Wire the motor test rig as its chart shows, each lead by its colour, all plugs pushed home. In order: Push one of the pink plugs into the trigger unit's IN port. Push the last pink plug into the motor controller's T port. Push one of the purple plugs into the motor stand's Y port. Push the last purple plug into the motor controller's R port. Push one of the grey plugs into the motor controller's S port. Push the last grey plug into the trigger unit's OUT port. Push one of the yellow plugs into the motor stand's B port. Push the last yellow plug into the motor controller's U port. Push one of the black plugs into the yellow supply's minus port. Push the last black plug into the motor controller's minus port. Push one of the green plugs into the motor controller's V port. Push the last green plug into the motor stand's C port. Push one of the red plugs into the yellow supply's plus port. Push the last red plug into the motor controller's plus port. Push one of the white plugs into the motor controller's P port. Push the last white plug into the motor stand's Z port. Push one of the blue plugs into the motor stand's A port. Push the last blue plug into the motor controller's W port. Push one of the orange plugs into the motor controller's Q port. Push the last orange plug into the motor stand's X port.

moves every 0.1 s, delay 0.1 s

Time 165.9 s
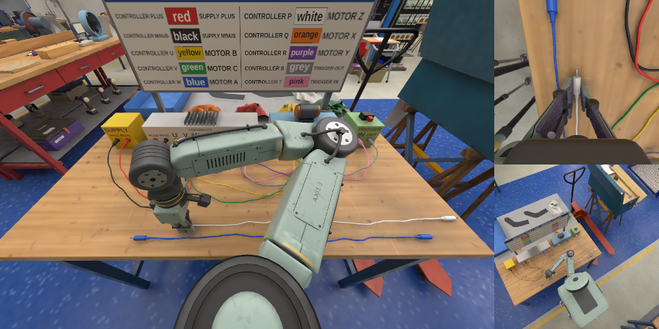C546 R456614302497600500498500600012e544560325 E500546

R507470508500511500500
R505467515500515500500
R503470519500518500500e506480489
R501473523500519500500e503479490
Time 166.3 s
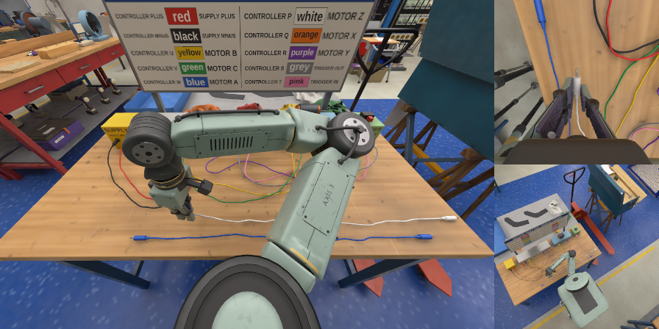C546 R458601306497600501516500599012e548555321 E500546

R500479526500519500500e501483492
R499484528500519500500
R500489530500519500500
R500492532501519500500
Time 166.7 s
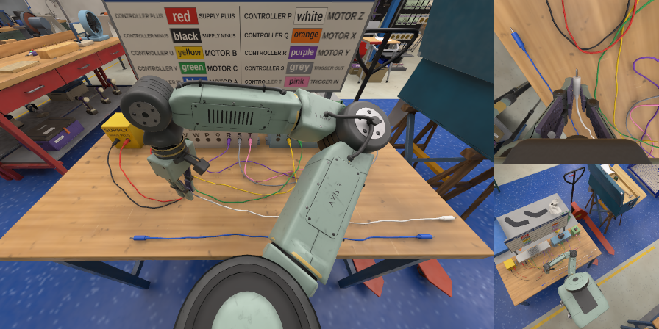C546 R458592318497600501544500590012e549548317 E500546

R500496534501519500500
R500498535501519500500e497491498
R500499535501519500500
R499499535501519500500
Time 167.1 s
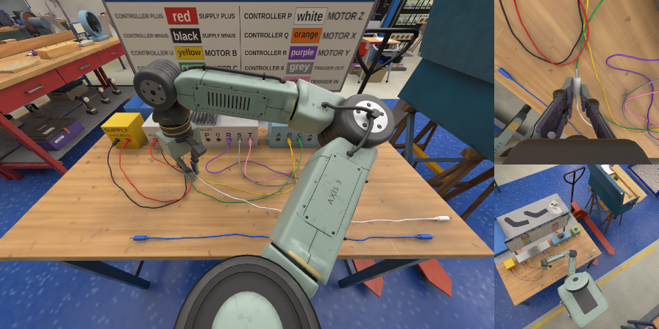C546 R459590333498600502568500573012e548545317 E500546

R499500536501519500500
R500500535501519500500e491494503
R500500535501519500500e490494503
R500500535501518500500e489504509
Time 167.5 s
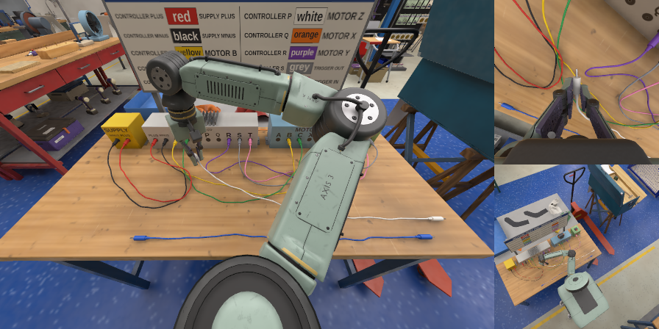C546 R458590349499600502586500550012e544542318 E500546

R500501535500519500500e489513513
R500503535500519500500
R499506532501519500500
R499510530501518500500
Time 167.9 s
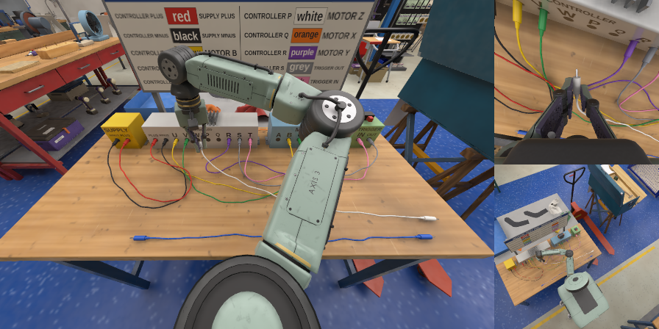C546 R458591364500600502597500523012e539545322 E500546

R500518526501516500500
R500525521501513500500
R500524514501507500500e497507504
R499519508e499507503
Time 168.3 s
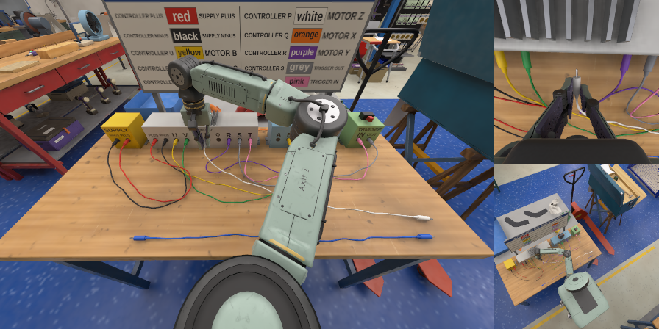C546 R458600375500600502600500501012e535549326 E500546

R499510503e501505501
hold
R501500500500501500500
hold
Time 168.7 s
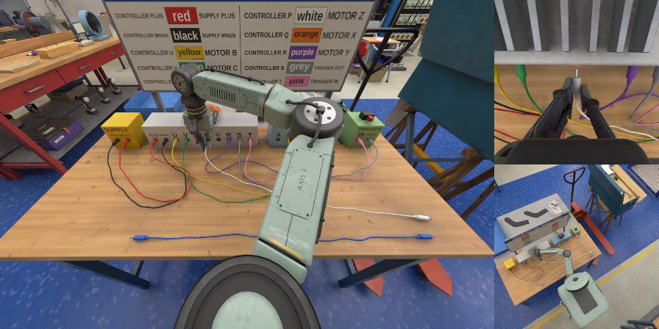C546 R458603376500600503600500501012e534550327 E500546

R500500500500500500500
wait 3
R499500499
hold
hold
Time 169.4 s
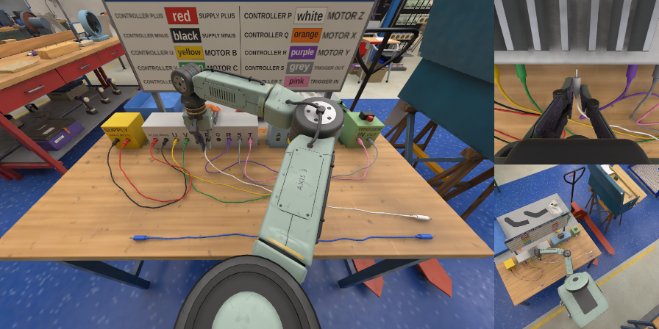C546 R458603376500600503600500500012e534550327 E500546

hold
R500500507
R500500513499500500500
R500500512
R500500509
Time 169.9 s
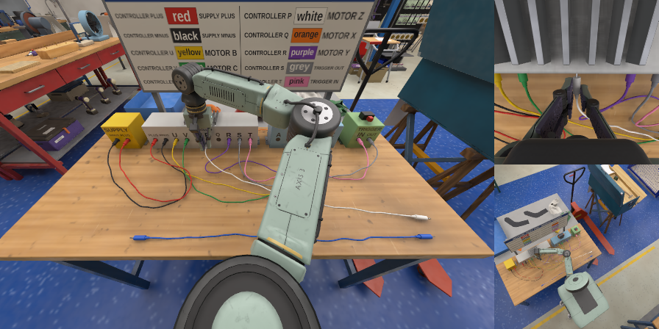C546 R458603379500600502600500500012e533551328 E500546

R500500509
R500500511
R500500512
R500500511
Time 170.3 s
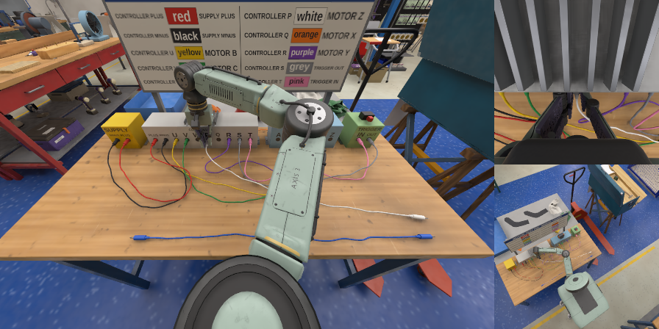C546 R458603382500600501600500500012e530552329 E500546

R500500510
R500500506
R500500502
R500500499
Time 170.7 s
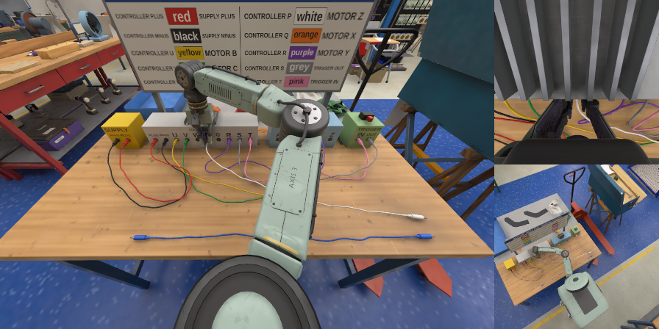C546 R458603384501600500600499500012e529553330 E500546

R500500498e504496497
hold
hold
R500499499500500500516
